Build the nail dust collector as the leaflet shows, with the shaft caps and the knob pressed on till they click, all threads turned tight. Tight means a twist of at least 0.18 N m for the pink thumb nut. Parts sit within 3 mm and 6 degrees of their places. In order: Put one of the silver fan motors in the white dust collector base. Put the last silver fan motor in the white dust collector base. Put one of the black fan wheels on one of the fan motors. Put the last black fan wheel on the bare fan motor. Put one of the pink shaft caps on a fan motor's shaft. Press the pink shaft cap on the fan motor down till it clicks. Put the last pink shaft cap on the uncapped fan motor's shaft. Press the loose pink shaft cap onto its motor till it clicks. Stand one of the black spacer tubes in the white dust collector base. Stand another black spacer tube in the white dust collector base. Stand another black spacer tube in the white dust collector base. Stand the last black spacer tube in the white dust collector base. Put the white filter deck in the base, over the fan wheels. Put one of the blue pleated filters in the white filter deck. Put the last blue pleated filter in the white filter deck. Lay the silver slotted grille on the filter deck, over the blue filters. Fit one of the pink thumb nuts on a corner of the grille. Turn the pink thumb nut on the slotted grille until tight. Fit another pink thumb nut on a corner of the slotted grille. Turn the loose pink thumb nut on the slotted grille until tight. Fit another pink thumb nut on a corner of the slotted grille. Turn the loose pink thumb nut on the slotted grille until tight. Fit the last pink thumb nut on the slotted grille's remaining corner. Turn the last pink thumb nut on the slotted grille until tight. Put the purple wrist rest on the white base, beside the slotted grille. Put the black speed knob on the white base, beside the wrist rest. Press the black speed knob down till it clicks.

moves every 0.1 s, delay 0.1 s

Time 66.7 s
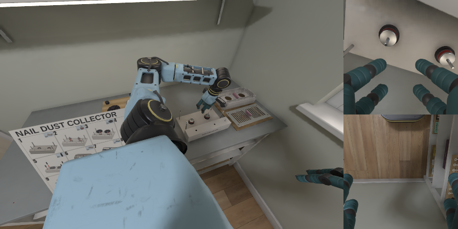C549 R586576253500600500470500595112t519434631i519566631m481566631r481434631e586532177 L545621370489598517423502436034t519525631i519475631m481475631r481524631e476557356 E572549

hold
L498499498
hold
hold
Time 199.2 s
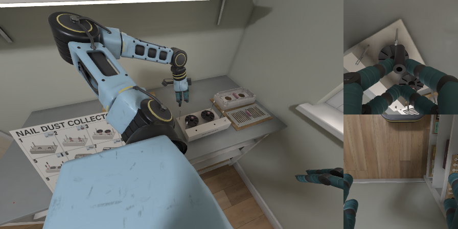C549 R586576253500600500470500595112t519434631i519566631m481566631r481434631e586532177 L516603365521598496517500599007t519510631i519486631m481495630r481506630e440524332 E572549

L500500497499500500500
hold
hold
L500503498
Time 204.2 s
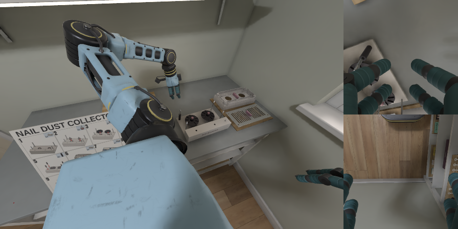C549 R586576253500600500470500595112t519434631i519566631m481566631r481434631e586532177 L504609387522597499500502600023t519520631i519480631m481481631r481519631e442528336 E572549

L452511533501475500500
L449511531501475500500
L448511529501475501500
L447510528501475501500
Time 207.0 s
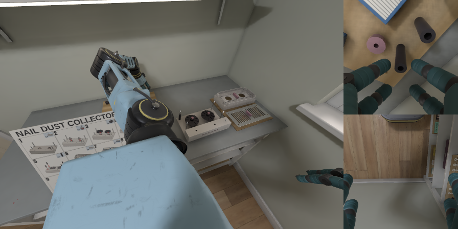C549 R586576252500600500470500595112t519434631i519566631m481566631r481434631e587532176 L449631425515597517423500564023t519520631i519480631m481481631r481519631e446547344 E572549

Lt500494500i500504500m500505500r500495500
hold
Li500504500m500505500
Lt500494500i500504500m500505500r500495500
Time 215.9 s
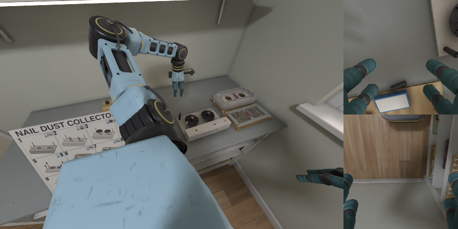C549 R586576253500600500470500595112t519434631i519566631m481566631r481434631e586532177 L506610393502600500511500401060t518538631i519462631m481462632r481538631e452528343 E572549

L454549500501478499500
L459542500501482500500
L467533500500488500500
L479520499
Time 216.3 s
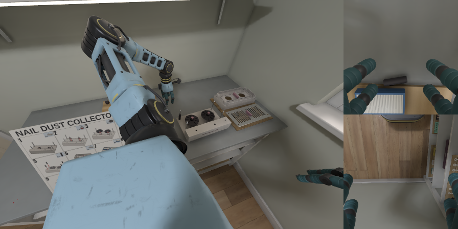C549 R586576253500600500470500595112t519434631i519566631m481566631r481434631e586532177 L491627394504600501536500407060t518538631i519462631m481462632r481538631e450528342 E572549

hold
hold
hold
hold
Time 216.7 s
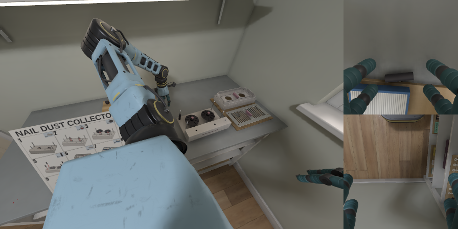C549 R586576253500600500470500595112t519434631i519566631m481566631r481434631e586532177 L486632394504600501540500409060t518538631i519462631m481462632r481538631e450529343 E572549

hold
hold
L500499500
L501499500
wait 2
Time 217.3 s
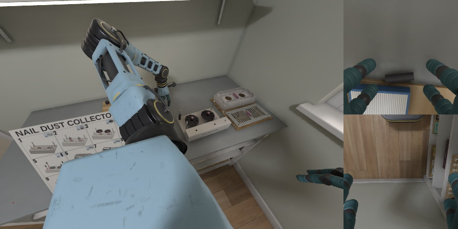C549 R586576253500600500470500595112t519434631i519566631m481566631r481434631e586532177 L486632394503600501540500408060t518538631i519462631m481462632r481538631e450530343 E572549

hold
hold
L498505499501498500500
L497511500501495500500
L497517500500495500500
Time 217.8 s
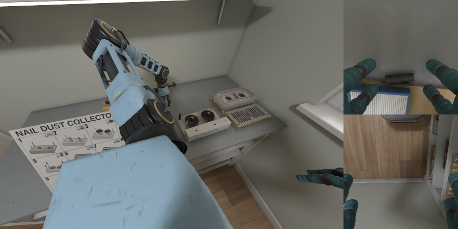C549 R586576253500600500470500595112t519434631i519566631m481566631r481434631e586532177 L486633394503600501541500409060t518538631i519462631m481462632r481538631e451530343 E572549

L498519500500496500500
L498518500
L499514499
L499509499
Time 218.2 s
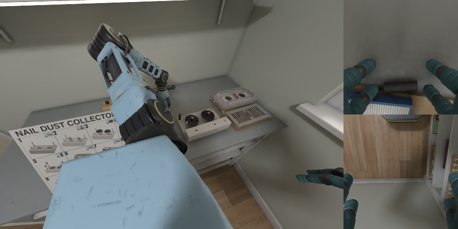C549 R586576253500600500470500595112t519434631i519566631m481566631r481434631e586532176 L486640395503600501545500411060t518538631i519462631m481462632r481538631e452533345 E572549

hold
hold
Lt500494500i500506500m500505500r500494500
Lt500488500i500512500m500512500r500488500
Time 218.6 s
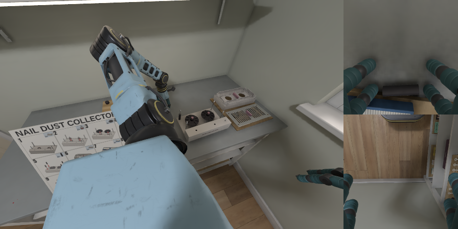C549 R586576253500600500470500595112t519434631i519566631m481566631r481434631e586532177 L485641395503600502545500411059t518538631i519463631m481462632r481537631e453534346 E572549

hold
Lt500497499i500506499m500507499r500494499
Lt500495499i500510498m500511498r500490498
Lt500494498i500512497m500514496r500486496
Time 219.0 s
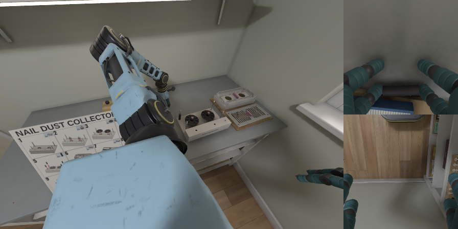C549 R586576253500600500470500595112t519434631i519566631m481566631r481434631e586532177 L485641395503600502545500411039t518528631i519473631m481469632r481530631e453534346 E572549

hold
Li500506498
Lt500503501i500493502m500504500r500497500
Lm500505500r500496500
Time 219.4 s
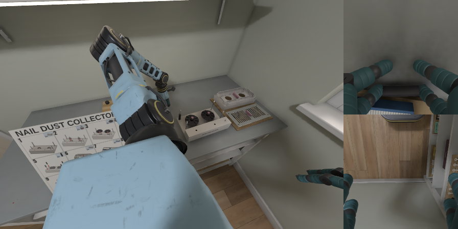C549 R586576253500600500470500595112t519434631i519566631m481566631r481434631e586532177 L485641395503600502545500411023t518522629i519483628m481470631r481529631e453534346 E572549

hold
Lm500507500r500494500
Lr500493500
Li500499500m500508499r500492499
Lm500509498r500491499
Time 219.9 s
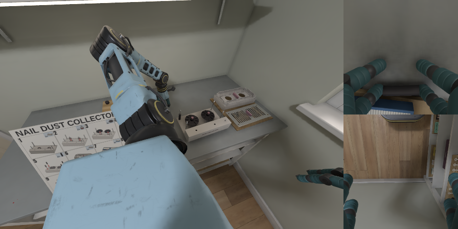C549 R586576253500600500470500595112t519434631i519566631m481566631r481434631e586532177 L485641395503600502545500411035t518526631i519475631m481470632r481530632e453534346 E572549

L500492499m500510498
L500480499500499500500r500490498
L505471503500497500500m500511498r500489498
L513470508500494500500r500488498
L524480517500490500500m500512498r500488498
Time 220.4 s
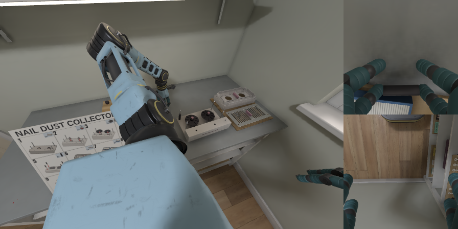C549 R586576253500600500470500595112t519434631i519566631m481566631r481434631e586532176 L486635395503600502547500412035t518526631i519474631m481471632r481530632e452531344 E572549

L533495526500486500500r500487497
L536508530500485500500m500513497r500486497
L533515528501486500500m500514497
L524514520501490500500r500485497
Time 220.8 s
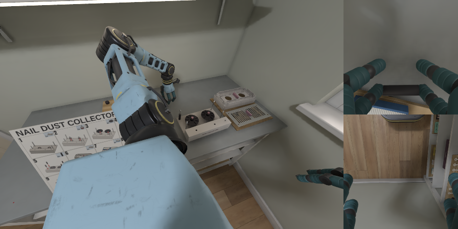C549 R586576253500600500470500595112t519434631i519566631m481566631r481434631e586532177 L495632403503600501558500418035t518526631i519474631m481470632r481529632e457536349 E572549

Lm500515496
Lm500516496r500484496
L501500500501499499500
Lm500517496r500483496
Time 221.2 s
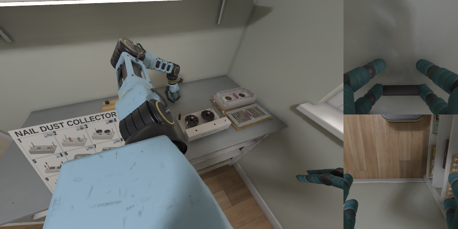C549 R586576252500600500470500595112t519434631i519566631m481566631r481434631e586532176 L501636408502600502565500424035t518526631i519474631m481471632r481529632e461543352 E572549

hold
L500499499m500518495r500482495
hold
Lm500519495r500481495
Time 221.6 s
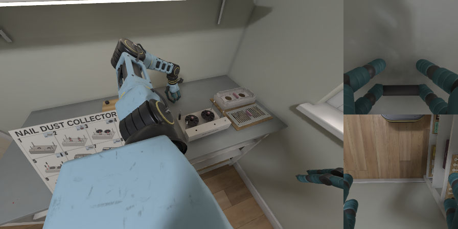C549 R586576252500600500470500595112t519434631i519566631m481566631r481434631e586532176 L502636408503600502565500424035t518526631i519474631m481471632r481529632e461543352 E572549

L499500498
L499504498m500520494r500480494
L499508498m500521494
L499510499r500479494
L499510499m500522493
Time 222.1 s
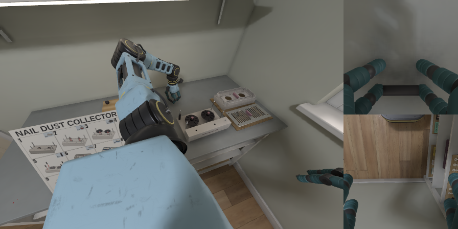C549 R586576253500600500470500595112t519434631i519566631m481566631r481434631e586532176 L502637408503600502565500424035t518526631i519474631m481471632r481529632e461543352 E572549

L499507499r500478493
L500505498m500523493
Lr500477493
Lm500524492
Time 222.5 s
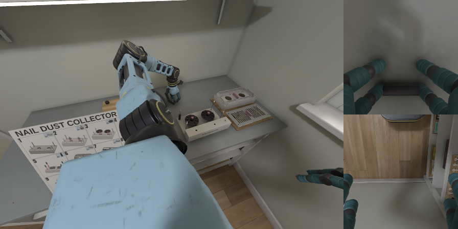C549 R586576252500600500470500595112t519434631i519566631m481566631r481434631e586532176 L501640408503600502565500424035t518526631i519474631m481471631r481529631e462545353 E572549

Lr500476493
Lm500525492
Lr500475492
L499498499
L499488499500502500500m500526491
L499477498500505500500r500474491
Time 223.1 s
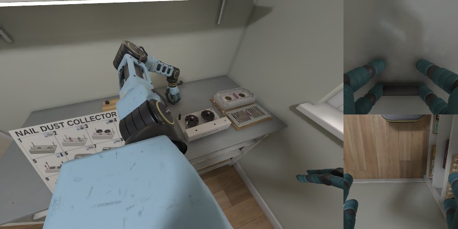C549 R586576253500600500470500595112t519434631i519566631m481566631r481434631e586532176 L501641408503600502565500424035t518526631i519474631m481471631r481529631e462545353 E572549

L498474497500518500500m500527491
L497478496500531500500r500473491
L496484494500542500500m500528490
L495487493500547500500r500472491
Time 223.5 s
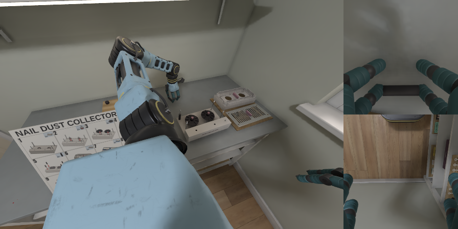C549 R586576252500600500470500595112t519434631i519566631m481566631r481434631e586532177 L501633407503600502546500411035t518526631i519474631m481471631r481529631e460541351 E572549

L494490492500549500500m500529490
L493492491500549500500r500471490
L493494489500550500500
L492496489500550500500m500530489
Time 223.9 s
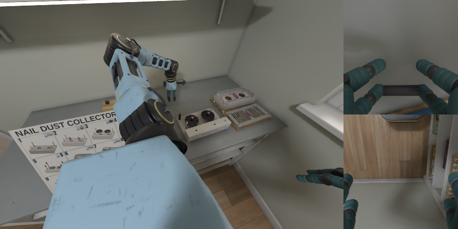C549 R586576253500600500470500595112t519434631i519566631m481566631r481434631e586532176 L499630404504600500485501401035t518526631i519474631m481471631r481529631e457538349 E572549

L492499488500550501500r500470489
L492501489500549501500m500531489
L492503489500549501500r500469489
L492504489499549500500m500532488
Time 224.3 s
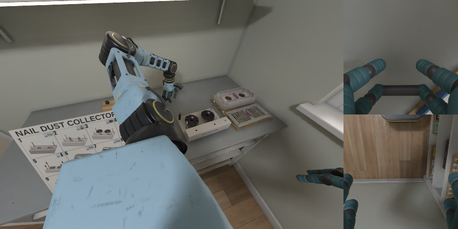C549 R586576253500600500470500595112t519434631i519566631m481566631r481434631e586532177 L497630401503600499439501420035t518526631i519474631m481471631r481529631e455537348 E572549

L493506490499549500500
L494508491499550500500r500468488
L494509492500550500500m500533487
L495510493500549500500r500468488
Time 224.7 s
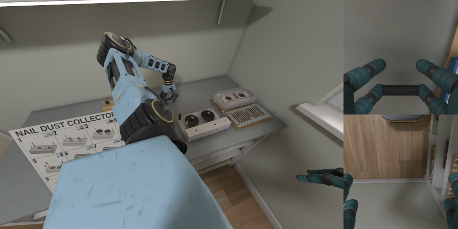C549 R586576253500600500470500595112t519434631i519566631m481566631r481434631e586532177 L495633398501600497406500466035t518526631i519474631m481472631r481528631e454538348 E572549

L496510494500549500500
L497511495500547500500m500533487r500467487
L498511496500541500500
L498510497500532500500
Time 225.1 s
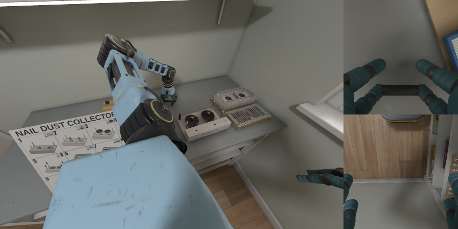C549 R586576253500600500470500595112t519434631i519566631m481566631r481434631e586532177 L493636397500600497402500520035t518526631i519474631m481472631r481528631e454539348 E572549

L499506498500520501500m500534486r500466486
hold
hold
Lm500535486r500465486
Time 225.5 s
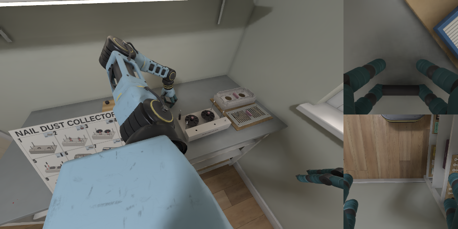C549 R586576253500600500470500595112t519434631i519566631m481566631r481434631e586532176 L493639396498600497409500542035t518526631i519474631m481472631r481528631e454540348 E572549

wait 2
L500502500r500464485
L501505500m500536485
L501506501
L501505501
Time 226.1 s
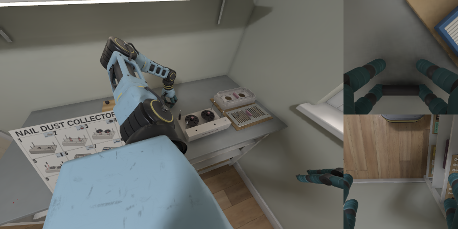C549 R586576253500600500470500595112t519434631i519566631m481566631r481434631e586532177 L494640397498600497409500542035t518526631i519474631m481472631r481528631e455541349 E572549

L500502500r500463484
Lm500537484
hold
Lr500462483
Lm500538484
hold
Lt500513500i500487500m500527490r500473489
Lm500524491r500475490
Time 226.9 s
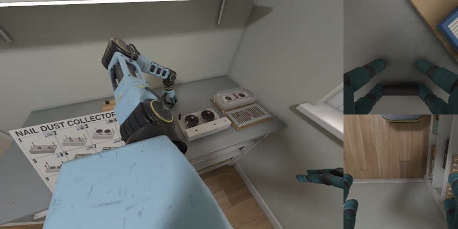C549 R586576253500600500470500595112t519434631i519566631m481566631r481434631e586532177 L494641397498600497409500542036t518526631i519474631m481472631r481528631e455542349 E572549

Li500488500m500522492r500477491
Lm500520492r500478492
Lm500519493r500480493
Lm500517494r500483494
Lm500516495r500485495
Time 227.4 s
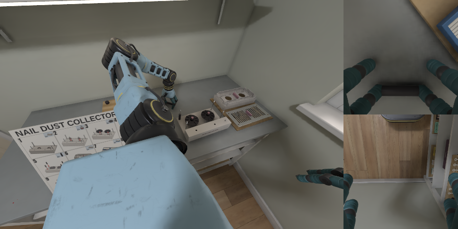C549 R586576253500600500470500595112t519434631i519566631m481566631r481434631e586532177 L494641397498600497409500542061t518539631i519461631m481471630r481528630e455542349 E572549

Lm500514496r500487496
Lm500512497r500488497
Lm500510498r500490498
Lm500508498r500492498
Lm500506499r500494499
Lm500505500r500496500
Lm500503500r500498500
Lm500501500r500499500
Lm500499500r500501500
Lm500498500r500502500
Lm500496501r500504501
Lm500495501r500505501
Lm500493501r500506501
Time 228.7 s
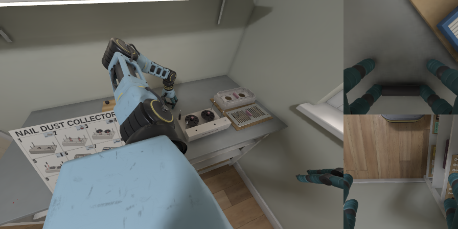C549 R586576253500600500470500595112t519434631i519566631m481566631r481434631e586532176 L494641397498600497409500542061t518539631i519461631m481468630r481532630e456542349 E572549

Lm500493500r500506500
Lm500494500
Lm500495500
Lm500498500
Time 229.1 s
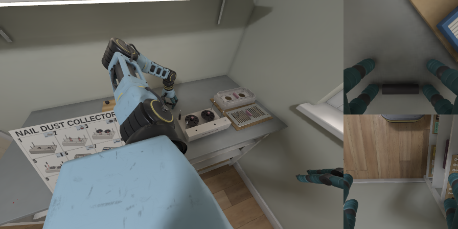C549 R586576253500600500470500595112t519434631i519566631m481566631r481434631e586532177 L494641397498600497409500542061t518539631i519461631m481462631r481538631e456542349 E572549

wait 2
L499485499
L500473499499502500500m500501500
L500471499493512504500
L501479500486524508500t500494500i500506500m500506500r500494500
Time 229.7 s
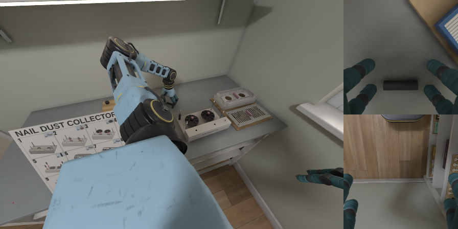C549 R586576252500600500470500595112t519434631i519566631m481566631r481434631e586532176 L494637397498600497409500542061t518539631i519461631m481460631r481539631e454540348 E572549

L502488501481534514500t500488500i500512500m500512500r500488500
L504493502480538517500t500488500i500512500m500512500r500488500
L505495502481540521500t500488500i500512500m500512500r500488500
L505496501483541523500t500498500i500503499m500503499r500497499
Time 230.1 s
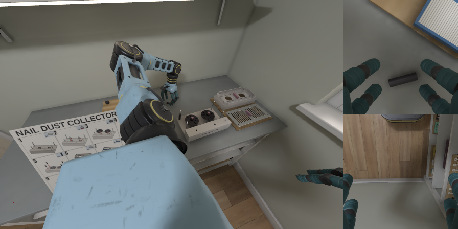C549 R586576253500600500470500595112t519434631i519566631m481566631r481434631e586532177 L494632397482597483428499569044t518529631i519469631m481469631r481531631e461546352 E572549

L506497501486541525500t500495499i500509498m500508498r500492498
L507498501489541527500t500499500i500502500m500502500r500499500
L507499501492541528500t500496499i500507499m500507499r500494499
L507500501495541529500t500499501i500501501m500502501r500498501
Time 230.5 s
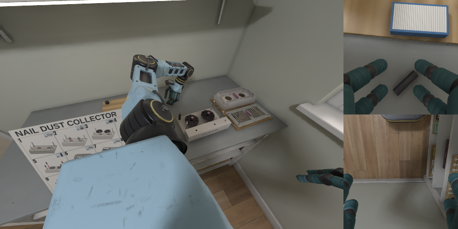C549 R586576252500600500470500595112t519434631i519566631m481566631r481434631e586532176 L495630398449584483467499594030t518523630i519477630m481476630r481523630e473557356 E572549

L507500501499542529500t500498500i500503500m500503500r500497500
L507501500502541529500t500502501i500499501m500499501r500502501
L506501499504537525500t500500501r500501500
L505501499505530520500
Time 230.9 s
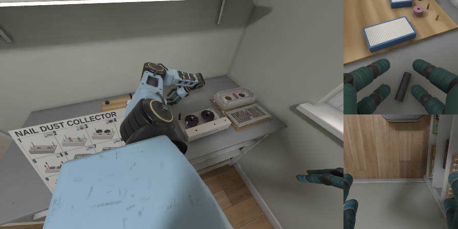C549 R586576252500600500470500595112t519434631i519566631m481566631r481434631e586532176 L497630400421560515519499598027t518522631i519479631m481479631r481522631e480565356 E572549

L503501499504519513500t500499500
hold
Lr500500501
L500499499
